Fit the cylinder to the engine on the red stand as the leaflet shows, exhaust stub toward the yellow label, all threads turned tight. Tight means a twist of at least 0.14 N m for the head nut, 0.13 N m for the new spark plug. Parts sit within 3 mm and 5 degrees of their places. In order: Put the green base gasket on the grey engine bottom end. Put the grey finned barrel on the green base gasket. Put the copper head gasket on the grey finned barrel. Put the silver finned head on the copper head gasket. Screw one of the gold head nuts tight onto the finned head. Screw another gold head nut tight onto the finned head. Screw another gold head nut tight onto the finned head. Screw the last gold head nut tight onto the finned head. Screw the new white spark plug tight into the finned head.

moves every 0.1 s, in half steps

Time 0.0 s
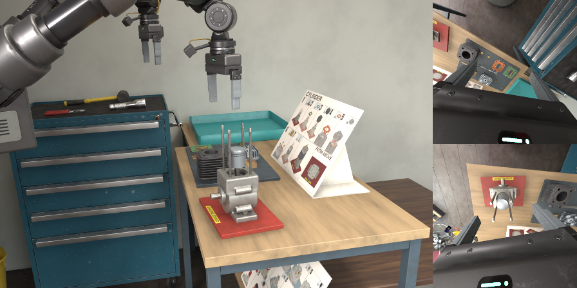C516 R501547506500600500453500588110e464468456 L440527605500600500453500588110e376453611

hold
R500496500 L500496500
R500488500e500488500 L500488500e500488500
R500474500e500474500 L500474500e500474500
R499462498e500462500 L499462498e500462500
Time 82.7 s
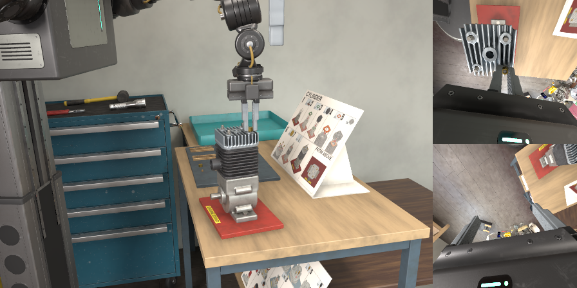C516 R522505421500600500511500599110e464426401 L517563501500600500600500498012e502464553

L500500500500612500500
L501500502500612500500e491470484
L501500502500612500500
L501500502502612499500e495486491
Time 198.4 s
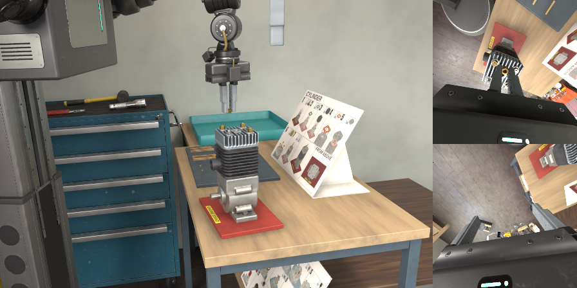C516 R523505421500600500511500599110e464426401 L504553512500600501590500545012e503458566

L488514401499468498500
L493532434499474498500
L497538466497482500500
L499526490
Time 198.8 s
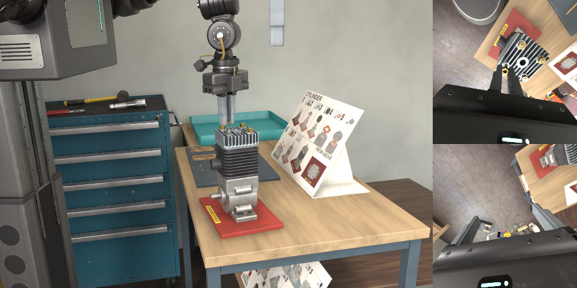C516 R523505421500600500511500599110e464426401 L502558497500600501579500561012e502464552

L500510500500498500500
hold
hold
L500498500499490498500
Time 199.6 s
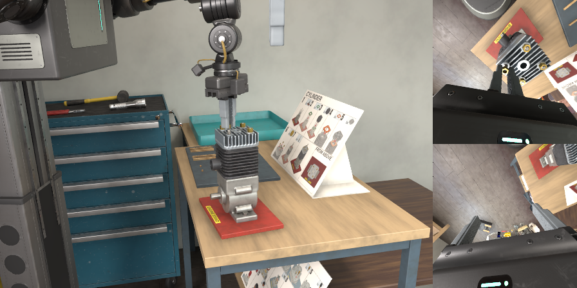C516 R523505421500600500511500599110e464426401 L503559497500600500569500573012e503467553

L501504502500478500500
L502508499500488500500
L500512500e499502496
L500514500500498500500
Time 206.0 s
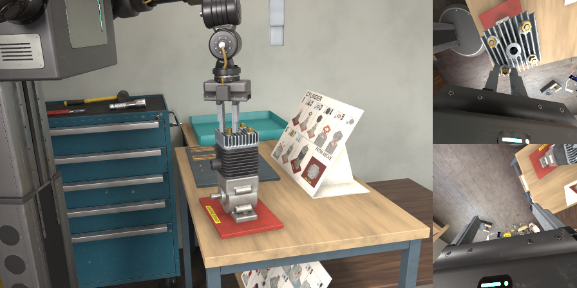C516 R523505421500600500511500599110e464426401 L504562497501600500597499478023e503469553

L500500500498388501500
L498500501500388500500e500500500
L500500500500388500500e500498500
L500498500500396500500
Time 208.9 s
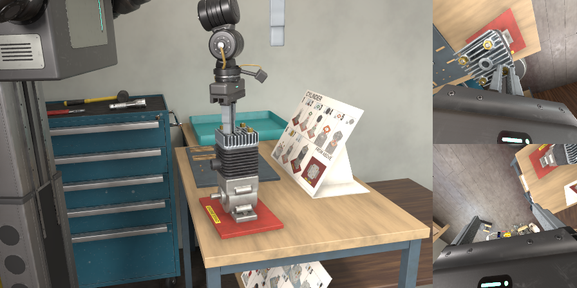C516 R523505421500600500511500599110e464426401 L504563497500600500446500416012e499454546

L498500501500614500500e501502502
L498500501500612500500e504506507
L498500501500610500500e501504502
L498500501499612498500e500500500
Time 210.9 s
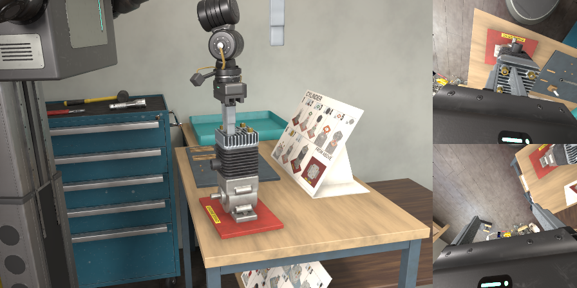C516 R523505421500600500511500599110e464426402 L504563497500600500470500595023e498453545

L500500500500414500500
L498500501500392500500
L498500501500388500500
L501500502500388500500
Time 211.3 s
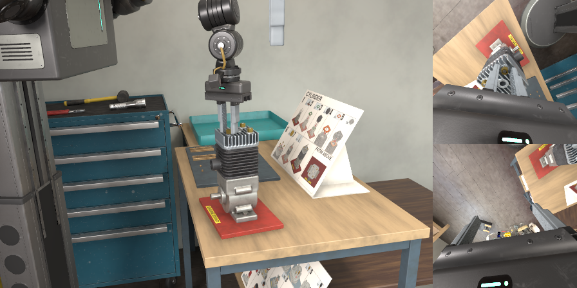C516 R523505421500600500511500599110e464426401 L504563497500600500418500557023e500458548

L500500500500388500500
L500500500500388500500
L500500500500388500500
L499500498500388500500
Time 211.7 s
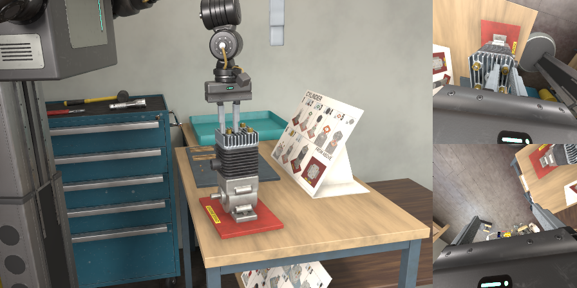C516 R523505421500600500511500599110e464426401 L504563497500600500404500470023e502464551

L499500498500388500500
L500500500500388500500e505522509
L500500500500388500500
L500500500500388500500e500504500
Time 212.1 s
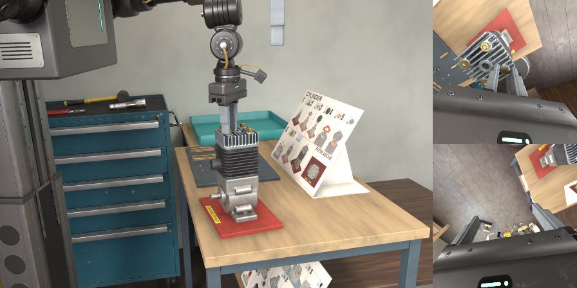C516 R523505421500600500511500599110e464425401 L504563497500600500446500416023e503469553

L498500501500388500500
L498498501500388500500e499494498
L498500501500386500500e500496500
L500500500500388500500e501502502
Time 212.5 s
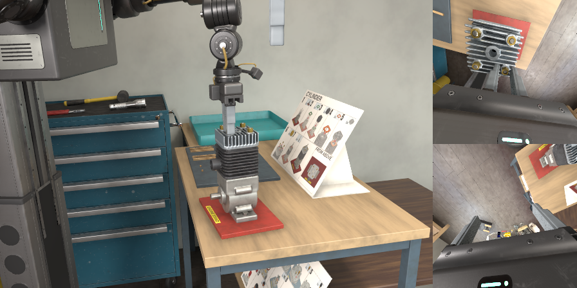C516 R523505421500600500511500599110e464426402 L504563497500600500533500406023e503469553

L500500500500388500500e501502502
L500500500500388500500e500498500
L499500498500388500500e500494500
L500500500500388500500
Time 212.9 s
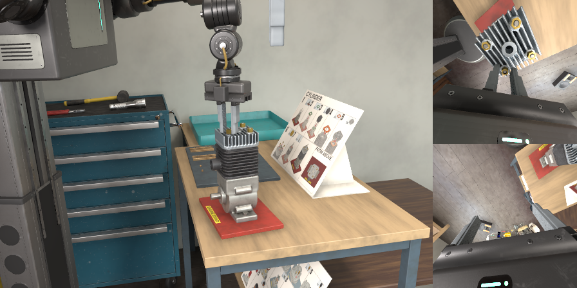C516 R523505421500600500511500599110e464426401 L504563497500600500591500459023e503469553

L500500500500388500500e500494500
L498500501498388501500
L500498500500388500500e500496500
L500500500500388500500e501500502
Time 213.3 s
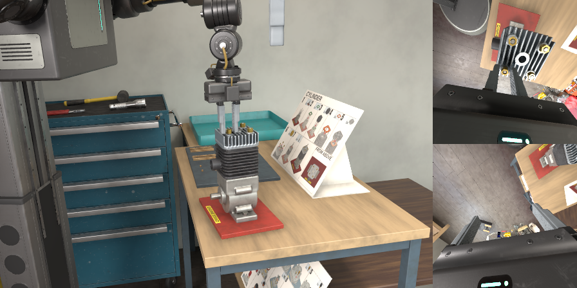C516 R523505421500600500511500599110e464426402 L504563497500600500593500537023e503469553

L500500500500396500500
L498500501500432500500
hold
hold
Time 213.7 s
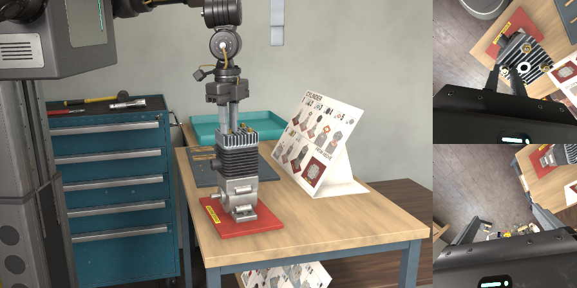C516 R523505421500600500511500599110e464426401 L504563497501600500571500570023e503471553

hold
L500500500500500500486
hold
hold
hold
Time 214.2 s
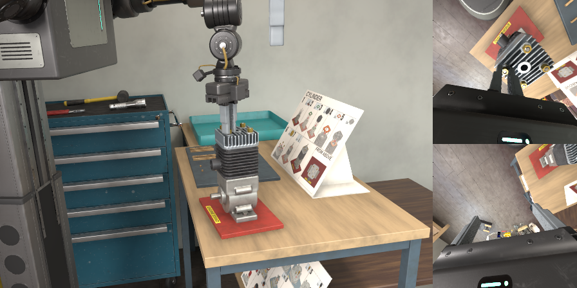C516 R522505421500600500511500599110e464426401 L504563497501600500571500570012e503471553

L500500500500524500500e500490500
L500500500500568500500
L500500500500600500500e496472493
L500500500500610500500
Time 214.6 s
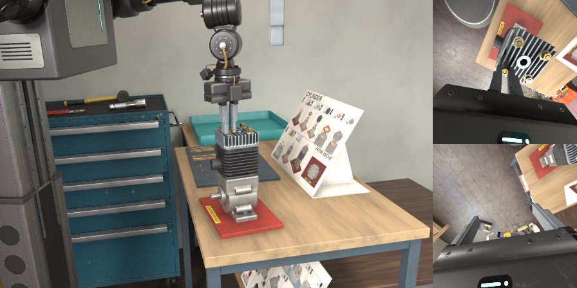C516 R523505421500600500511500599110e464426401 L504563497500600500593500536012e503468552

L500500500500612500500
L500500500500612500500
L500500500502612499500e491468484
L500500500502612499500
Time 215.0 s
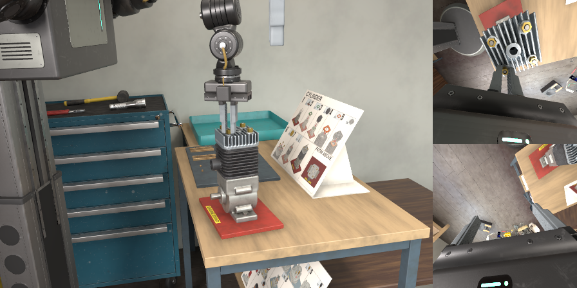C516 R523505421500600500511500599110e464426401 L504563497500600499595500468012e501462550

L500500500502612499500
L500500500500612500500
L500500500500614500500e490470485
L500500500500612500500
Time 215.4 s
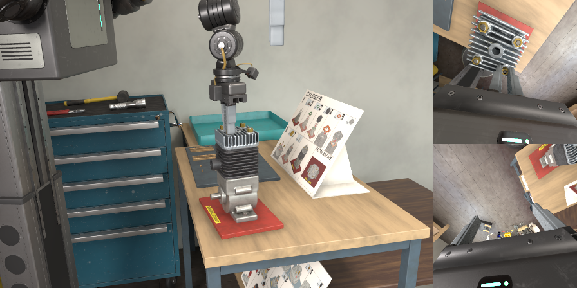C516 R523505421500600500511500599110e464426401 L504563497500600500533500405012e500457547

L500500500499612498500e495486494
L500500500499612498500
L500500500502614499500e501502502
L500500500502612499500
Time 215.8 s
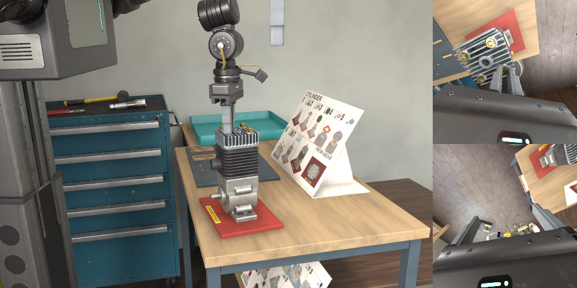C516 R523505421500600500511500599110e464426401 L504563497500600500454500411012e499455546

L500500500500612500500e501502502
L500500500500614500500e501502504
L500500500500612500500e502504506
L500500500500612500500e500500500
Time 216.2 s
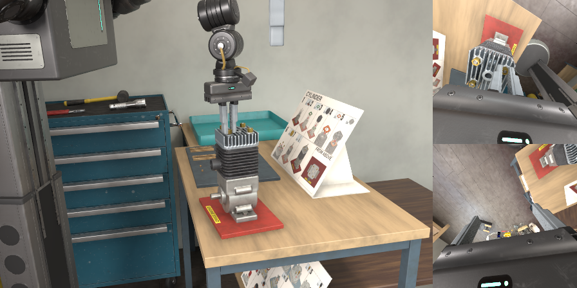C516 R523505421500600500511500599110e464426401 L504563497500600500404500471012e499455546

L500500500500612500500e500498500
L500500500500614500500e500498500
L500500500500612500500e500498500
L500500500500612500500e501504502
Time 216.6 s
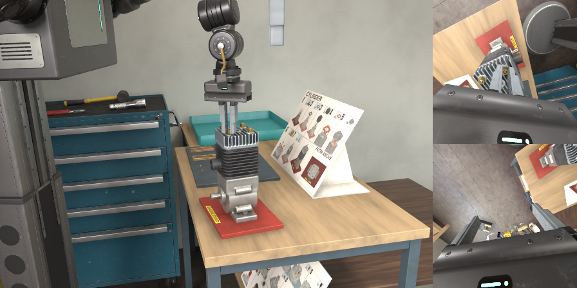C516 R523505421500600500511500599110e464426401 L504563497500600500413500549012e499455546

L500500500500612500500
L500500500499612498500
L500500500499590498500
L500500500500544500500
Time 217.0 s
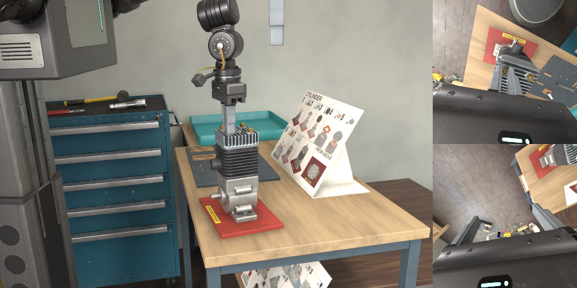C516 R522505421500600500511500599110e464426401 L504563497500600499470501595012e498452544

hold
hold
L500500500500500500500
hold
L500500500500500500511
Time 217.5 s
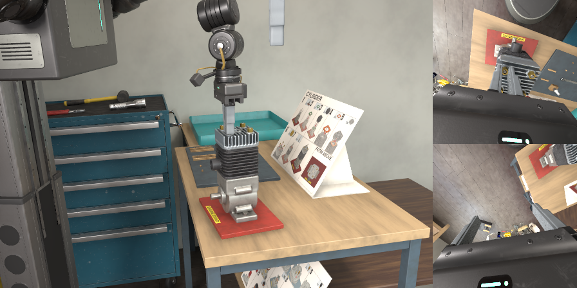C516 R523505421500600500511500599110e464426401 L504563497500600499475501597012e498452544

hold
hold
hold
L498500501500476500500
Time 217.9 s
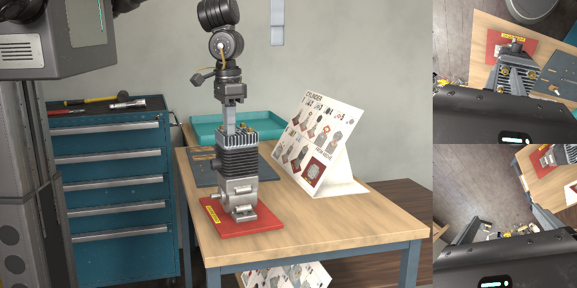C516 R523505421500600500511500599110e464426401 L504563497500600499475501597023e498452544

L498500501500434500500
L500500500500402500500
L500500500500388500500
L500500500500388500500
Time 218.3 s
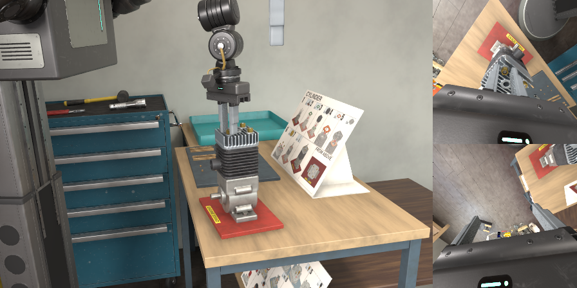C516 R523505421500600500511500599110e464426401 L504563497500600500425500566023e499456547

L500500500500386500500
L500500500500388500500
L498500501500388500500
L498500501500388500500
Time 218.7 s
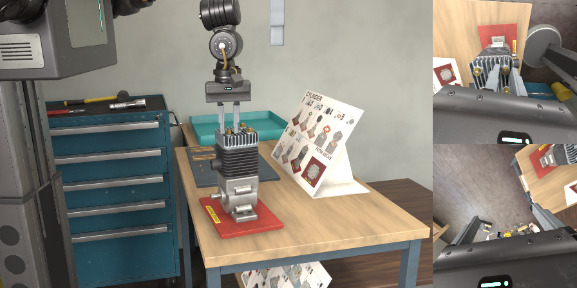C516 R523505421500600500511500599110e464426401 L504563497500600500400500500023e502463550

L500500500500388500500
L500500500500386500500
L500500500500388500500
L499500498500388500500e504518507
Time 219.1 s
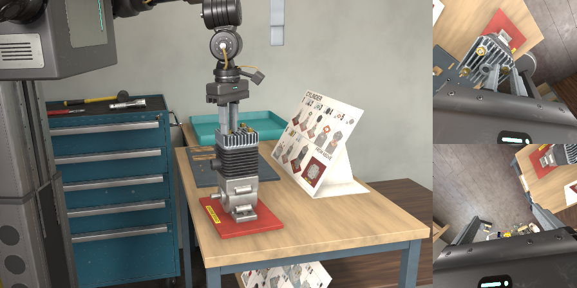C516 R523505421500600500511500599110e464426401 L504563497500600500438500422023e503469553

L499500498500388500500e500498500
L500500500500388500500
L500500500500388500500e500496500
L498500501500388500500
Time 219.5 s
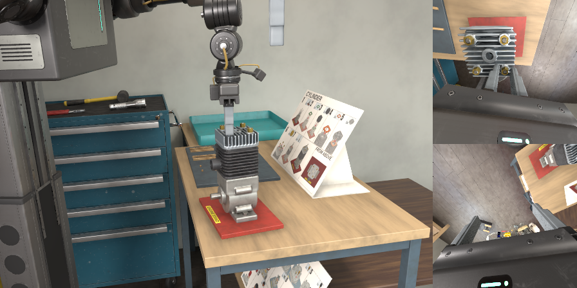C516 R523505421500600500511500599110e464426402 L504563497500600500514500401023e503469553

L498500501500388500500e500500500
L500500500500390500500e501500502
L502498499500388500500e500492500
L500500500500386500500e500494500
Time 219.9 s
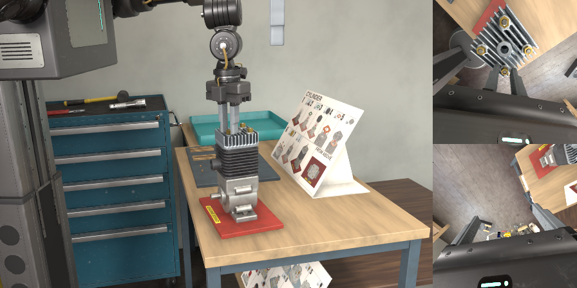C516 R523505421500600500511500599110e464426401 L504563497500600500581500441023e503469553

L498500501500388500500
L500500500500388500500e501500502
L500502500498388501500e500502500
L500498500498388501500e499492498
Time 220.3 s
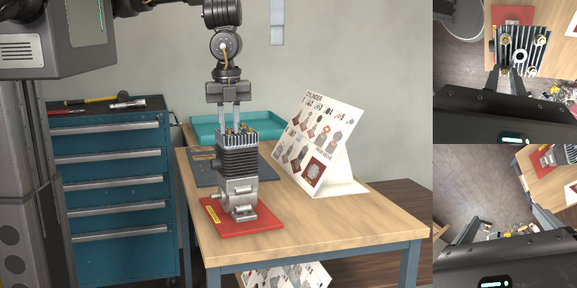C516 R523505421500600500511500599110e464425401 L504563497500600500600500508023e503469553

L498500501500388500500e500500500
L500498500500412500500
L499500498500454500500
hold
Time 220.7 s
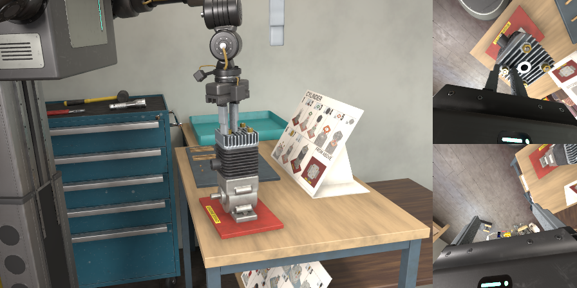C516 R523505421500600500511500599110e464426401 L504563497500600500571500570023e503470553

hold
hold
L498500501500502500486
hold
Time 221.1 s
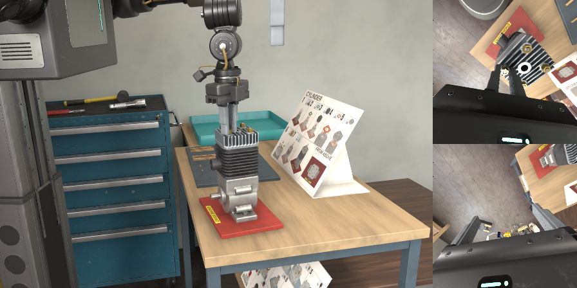C516 R523505421500600500511500599110e464426401 L504563497501600500571500570013e503470553

hold
hold
L500498500500524500500
L500500500500566500500
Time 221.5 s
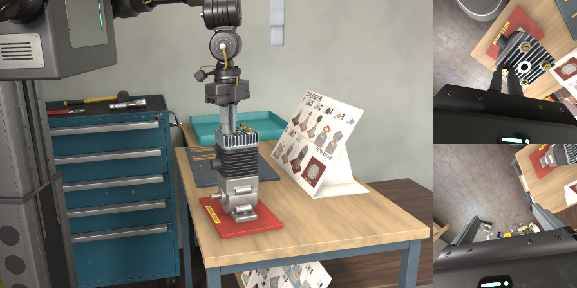C516 R523505421500600500511500599110e464426401 L504563497500600500579500561012e503470553

L500500500500598500500e496474493
L500500500500610500500
L500500500500612500500
L500500500502612499500e493472485
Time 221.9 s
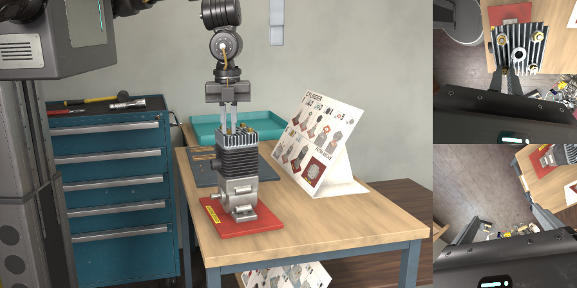C516 R523505421500600500511500599110e464426401 L504563497500600499599500487012e502465551

L500500500502612499500
L500500500500612500500
L500500500500612500500e492474488
L500500500500612500500
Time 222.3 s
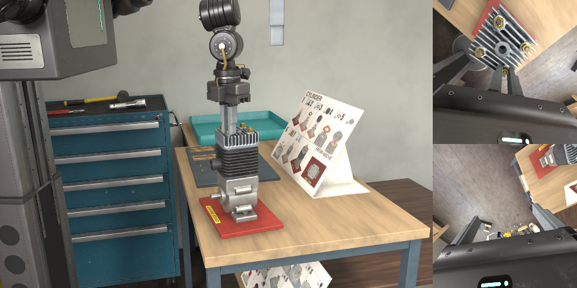C516 R523505421500600500511500599110e464426401 L504563497500600500567500426012e501460549

L500500500502612499500
L500500500500612497500
L500500500499612498500e495486494
L500500500500612500500e499494498
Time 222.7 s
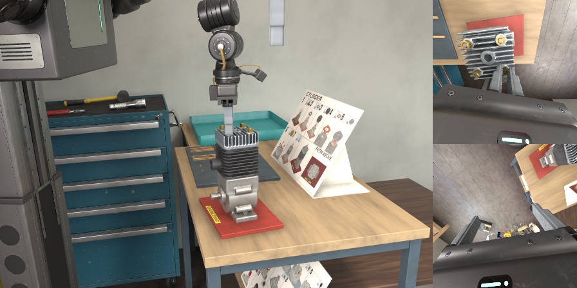C516 R522505421500600500511500599110e464426401 L504564497500600500483500401012e499455546

L498500501500612500500e500500500
L498500501500612500500e501504502
L498500501500612500500e500500500
L498500501500612500500e501502502
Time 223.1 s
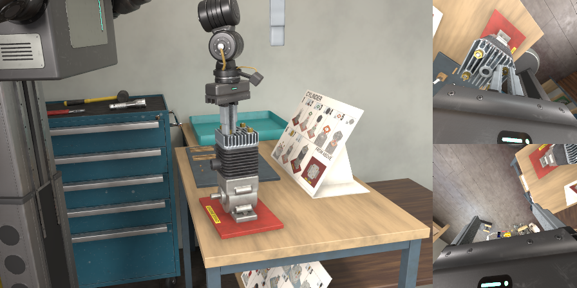C516 R523505421500600500511500599110e464426401 L504564497500600500417500444012e499455546

L498500501502612499500
L498500501500612500500e500502500
L500500500500612500500e501502502
L500500500500614500500e504506507
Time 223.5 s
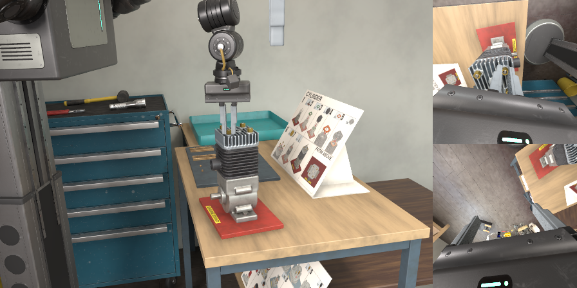C516 R523505421500600500511500599110e464426401 L504564497500600500402500521012e499455546

L500500500500612500500
L500500500500612500500e500502500
L500500500500614500500
L500500500500612500500
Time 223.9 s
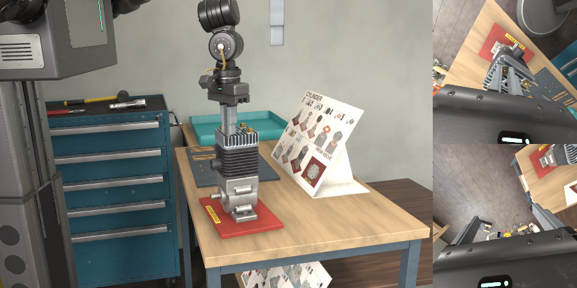C516 R523505421500600500511500599110e464426401 L504564497500600500447500585012e499455546

L500500500500588500500
L500500500500544500500
hold
hold
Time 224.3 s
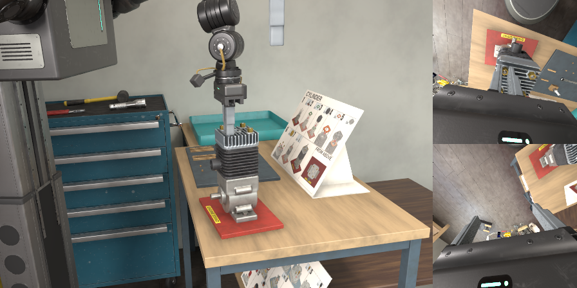C516 R523505421500600500511500599110e464426401 L504564497500600500475500597012e497452544

hold
L500500500499500498511
hold
hold
hold
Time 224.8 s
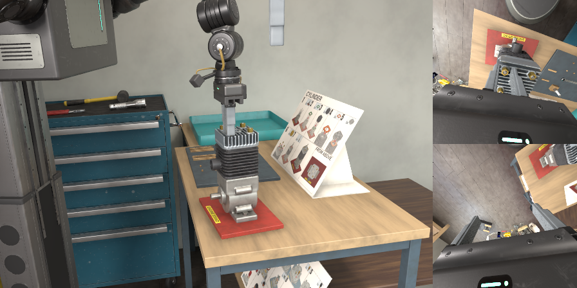C516 R523505421500600500511500599110e464426401 L504564497500600499475501597023e498452544

L500500503500476500500
L498500501501434502500
L500500500501400502500
L500500500500388500500
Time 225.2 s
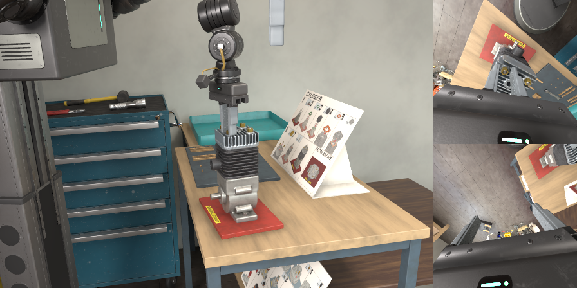C516 R522505421500600500511500599110e464426401 L504564497500600500447500585023e499455546

L500500500500388500500
L500500500500388500500
L500498500500388500500
L498500501500388500500
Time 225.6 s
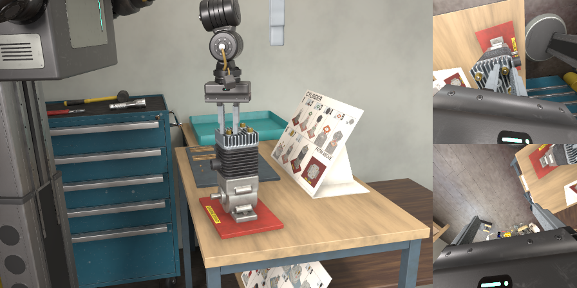C516 R523505421500600500511500599110e464426401 L504564497500600500401500510023e501461549

L500500500500388500500
L500500500500390500500
L500500500500388500500e505522509
L500500500500388500500
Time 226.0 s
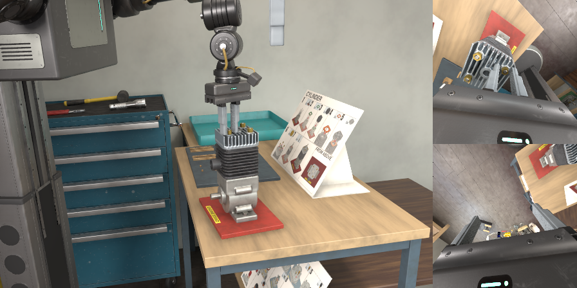C516 R523505421500600500511500599110e464426401 L504563497500600500424500435023e502467552

L499500498500390500500
L497500500500390500500e500508500
L498500501500388500500e500500500
L500500500500388500500e500500500
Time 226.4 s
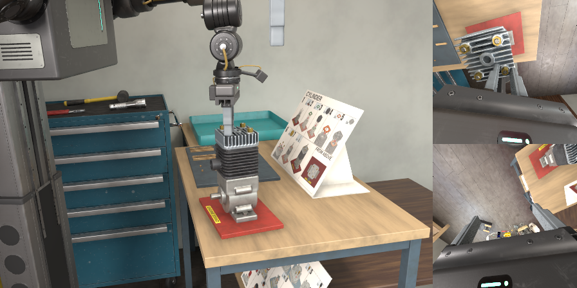C516 R523505421500600500511500599110e464426401 L504564497500600500493500400023e503469553

L500500500500386500500e500500500
L500500500500388500500e500498500
L500498500500388500500e500494500
L500500500500388500500
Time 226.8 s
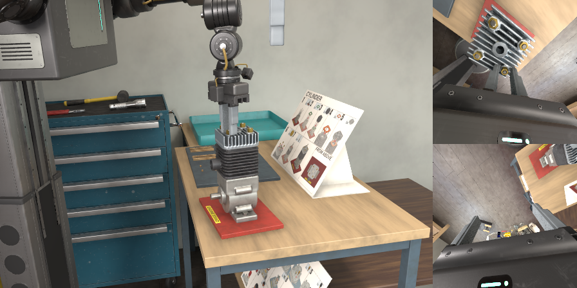C516 R523505421500600500511500599110e464426401 L504564497500600500567499426023e503469553

L498500501500388500500e500496500
L498500501500388500500
L500498500500388500500e500494500
L500502500498386501500e500502500
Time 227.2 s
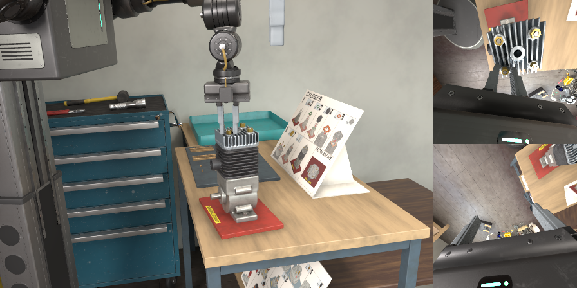C516 R523505421500600500511500599110e464426401 L503564497501600500599499488023e503470553

L500500500498388501500e499498498
L500500500498388501500e499500498
L500500500500412500500
L500498500500456500500
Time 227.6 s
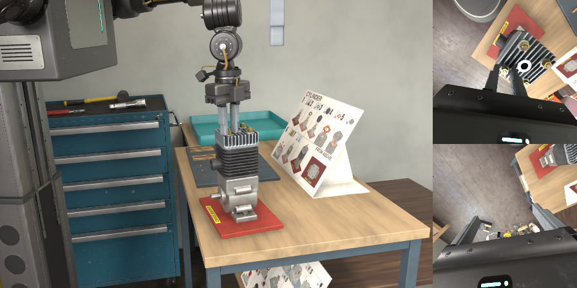C516 R523505421500600500511500599110e464426402 L504564497500600500575500566023e503470553

hold
hold
L500500500500500500500
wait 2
L498500501500500500486
